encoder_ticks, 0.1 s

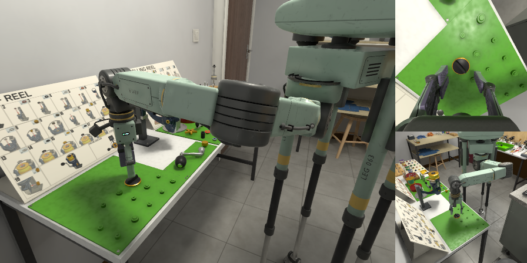R joints -24 106 89 101 74 88 -70, 673 -233 63, -1 0 -100, 11 99 0, 57. Torso joints 600. Base. Camera 791 367 431, -46 -79 -41, -87 50 1
1776,3252,3064,3192,2889,3050,1252,57,600,0,0,2048

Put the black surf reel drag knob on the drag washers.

1772,3246,3071,3206,2899,3040,1245,57,600,0,0,2048
